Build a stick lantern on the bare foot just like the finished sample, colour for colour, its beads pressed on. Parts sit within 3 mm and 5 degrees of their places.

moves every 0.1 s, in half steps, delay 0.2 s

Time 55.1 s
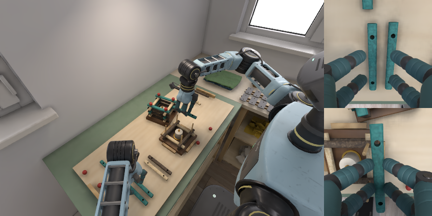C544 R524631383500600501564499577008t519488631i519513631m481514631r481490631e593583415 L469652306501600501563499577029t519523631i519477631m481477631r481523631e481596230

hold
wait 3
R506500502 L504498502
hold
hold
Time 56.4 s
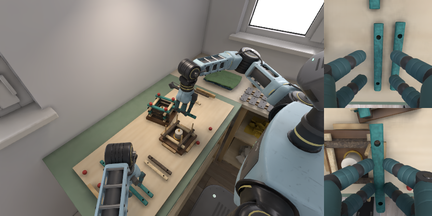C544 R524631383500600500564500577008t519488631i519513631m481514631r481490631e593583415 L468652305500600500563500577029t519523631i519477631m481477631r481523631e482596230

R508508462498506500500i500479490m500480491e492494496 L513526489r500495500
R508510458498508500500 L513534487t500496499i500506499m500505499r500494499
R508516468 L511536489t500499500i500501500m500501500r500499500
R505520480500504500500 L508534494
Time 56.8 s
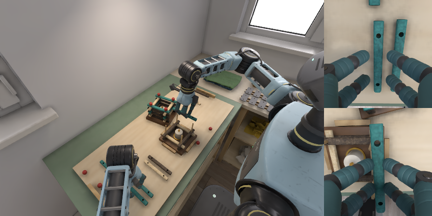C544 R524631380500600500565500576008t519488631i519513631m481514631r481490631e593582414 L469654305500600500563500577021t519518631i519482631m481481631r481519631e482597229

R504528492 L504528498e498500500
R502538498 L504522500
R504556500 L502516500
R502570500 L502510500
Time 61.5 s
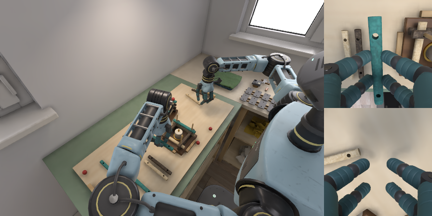C544 R558647424500600499526499403020t519482631i519519631m481518631r481482631e634591419 L497636348500600499564500577008t519510631i519486631m481487631r481512631e475588272

R580520609502622498500 L529478544
R569516594502596498500 L517486525
R554512571502568498500
R534506542502540498500 L504496502
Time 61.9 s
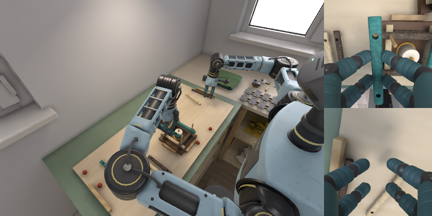C544 R571651441500600499456499410020t519482631i519519631m481518631r481482631e643594416 L504631358500600499564500577008t519510631i519486631m481487631r481512631e479585285

hold
R506500506
hold
hold
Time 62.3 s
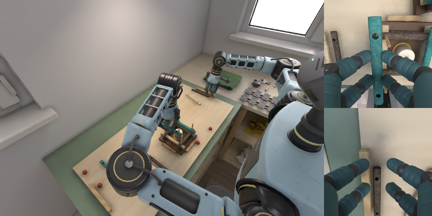C544 R576652448500600500436500423020t519482631i519519631m481518631r481482631e645595415 L504631359500600500564500577008t519510631i519486631m481487631r481512631e480584287

hold
hold
hold
R498496496 L498500496
R496496494 L496500494
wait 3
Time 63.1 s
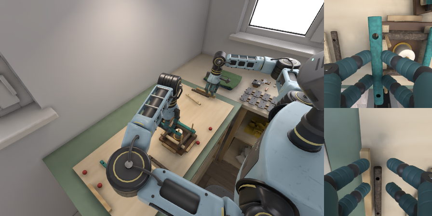C544 R576652448500600500436500423020t519482631i519519631m481518631r481482631e645595415 L504631359500600500564500577008t519510631i519486631m481487631r481512631e480585287

hold
L512500499500502500500
L526502500500504500500
L538506500500508500500
L542510501500510500500
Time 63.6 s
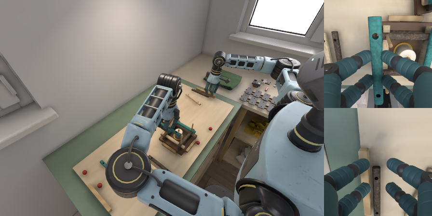C544 R576652448500600500436500423020t519482631i519519631m481518631r481482631e645595415 L504631359500600500564500577008t519510631i519486631m481487631r481512631e480585287

L532514500
L520520497
L508528496
L502538496
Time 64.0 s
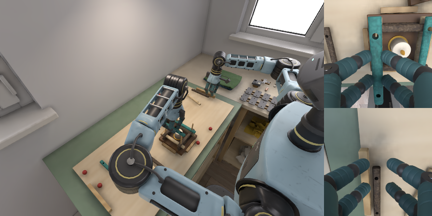C544 R576652448500600500436500423020t519482631i519519631m481518631r481482631e645595415 L510632359500600500567500574008t519510631i519486631m481487631r481512631e481585289

L500556498
L500570498
L500570498
L500558498
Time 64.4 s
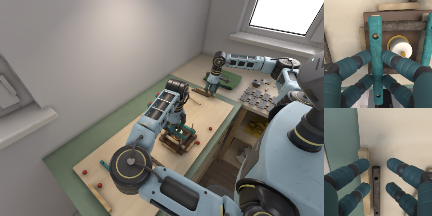C544 R576652448500600500436500423020t519482631i519519631m481518631r481482631e645595415 L511637359500600500568500573008t519510631i519486631m481487631r481512631e481587289

L500536496
hold
hold
hold
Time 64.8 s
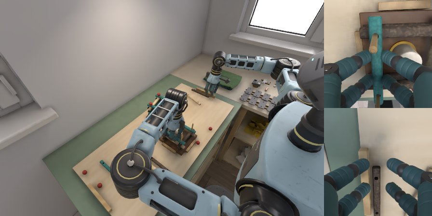C544 R576652448500600500436500423020t519482631i519519631m481518631r481482631e645595415 L511648359500600500568500573008t519510631i519486631m481487631r481512631e480592289

hold
Lt500494498i500511496m500511496r500490496
Lt499500500i500499500m500500501r500501500
Lt500502500i500498500m500498500r500502500
Lt500504500i500496500m500496500r500504500
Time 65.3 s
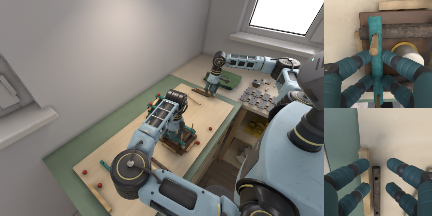C544 R576652448500600500436500423020t519482631i519519631m481518631r481482631e645595415 L511648359500600500568500573009t519510631i519486631m481487631r481512631e480592289

Lt500504500i500496500m500496500r500504500
Li500497500m500497500
Lt500503500i500501500
hold
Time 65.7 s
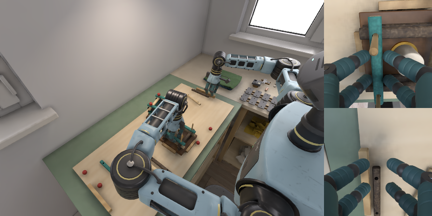C544 R576652448500600500436500423020t519482631i519519631m481518631r481482631e645595415 L511648359500600500568500573017t519514631i519482632m481484632r481516631e480592289

L500490498
L500474498
L494460492
L485452477
L467470452500498500500
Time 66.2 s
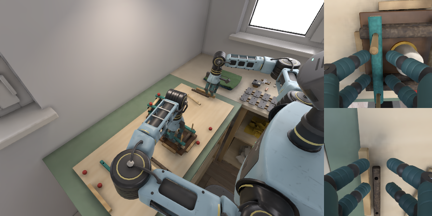C544 R576652448500600500436500423020t519482631i519519631m481518631r481482631e645595415 L511647359500600500568500573019t519517631i519482632m481482632r481518631e480592289

L445502421500496500500e471500414
L426532397500492500500e469510388
L417550385500492500500
L426552393500492500500
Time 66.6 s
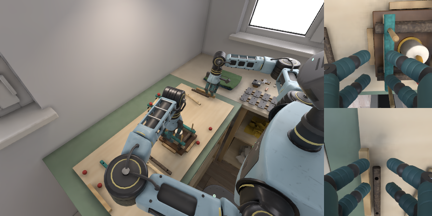C544 R576652448500600500436500423020t519482631i519519631m481518631r481482631e645595415 L507642354500600500567500574019t519517631i519483632m481482632r481518631e478590282

L443542416
L463528444
hold
hold
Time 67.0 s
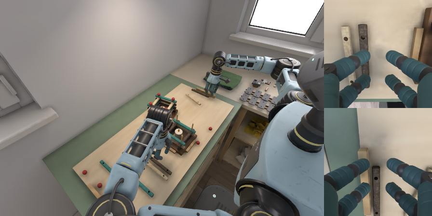C544 R576652448500600500436500423020t519482631i519519631m481518631r481482631e645595415 L495650337500600501564499577019t519517631i519483632m481482632r481518631e474593263

L498502496
hold
L500500498
L502502496
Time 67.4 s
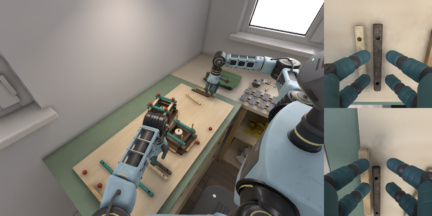C544 R576652448500600500436500423020t519482631i519519631m481518631r481482631e645595415 L492652334500600500564500577019t519517631i519483632m481482632r481518631e474594259

L508512492
L515522489
L517534489
L515538491
L508538492
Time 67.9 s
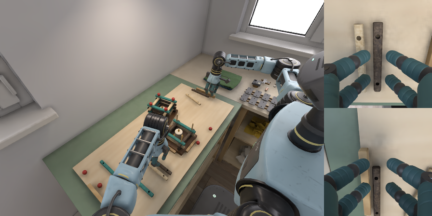C544 R576652448500600500436500423020t519482631i519519631m481518631r481482631e645595415 L493653333500600500564500577019t519517631i519483632m481482632r481518631e474594259

L504532496
L504522500
L506510504
L508504506
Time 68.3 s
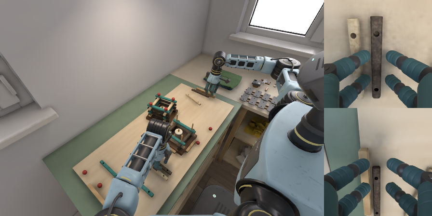C544 R576652448500600500436500423020t519482631i519519631m481518631r481482631e645595415 L495659332500600500564500577019t519517631i519483632m481482632r481518631e474597259

L508500506
L506500504
hold
L500500496
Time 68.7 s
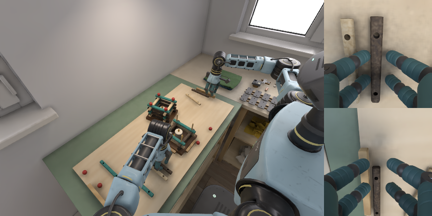C544 R576652448501600500436500423020t519482631i519519631m481518631r481482631e645595415 L496661333500600500564500577019t519517631i519483632m481482632r481518631e474598260

L496502494
L496506492
L498508494
hold
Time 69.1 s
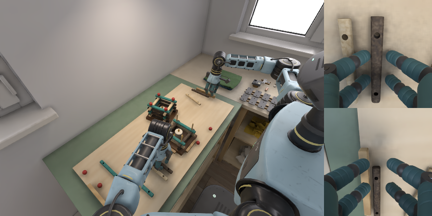C544 R576652448500600500436500423020t519482631i519519631m481518631r481482631e645595415 L496661334500600500564500577019t519517631i519483632m481482632r481518631e474598260

L500504498
hold
Lm500500499
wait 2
Lt500495500i500506500m500504500r500495500
hold
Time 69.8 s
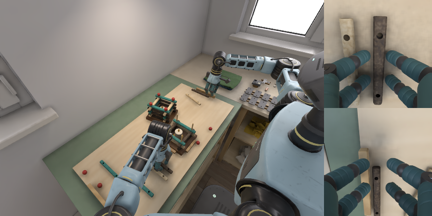C544 R576652448500600500436500423020t519482631i519519631m481518631r481482631e645595415 L495662333500600500564500577018t519517631i519483631m481482631r481518631e474598260

Lt500495500r500494500
L500504498500500500500t500495500i500507499m500504500r500494500
L502504500t500499500i500505499m500499500r500499500
Lt500496498i500510496m500507497r500492497
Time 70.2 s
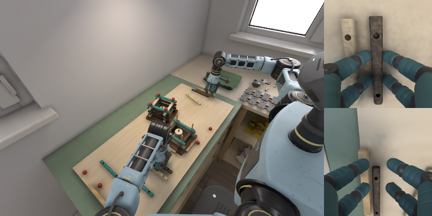C544 R576652448500600500436500423020t519482631i519519631m481518631r481482631e645595415 L495662333499600500564500577012t518513631i519484632m481485631r481514632e474598260

Lt500491495i500518492m500515493r500485493
Lt500488494i500523489m500520491r500480490
L500494498r500481491
L500480498i500521491
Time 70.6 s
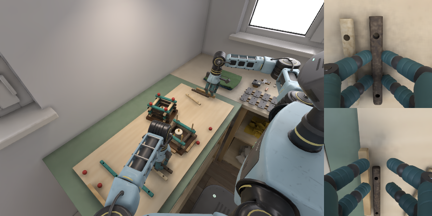C544 R576652448501600500436500423020t519482631i519519631m481518631r481482631e645595415 L495662333499600500564500577009t518511630i519486631m481487630r481512631e474598260

L504452500
L510416507
L523390519500488500500
L538378536500466500500e505444550
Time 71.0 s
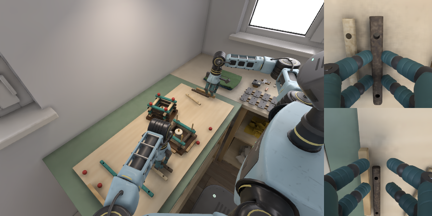C544 R576652448501600500436500423020t519482631i519519631m481518631r481482631e645595415 L496658333500600500564500577008t518511630i519486631m481487630r481512631e474597260

L549388551500434500500e510442571
L557410557500404500500e513446577
L557432557500382498500e517456577
L557448555500370498500e522460575
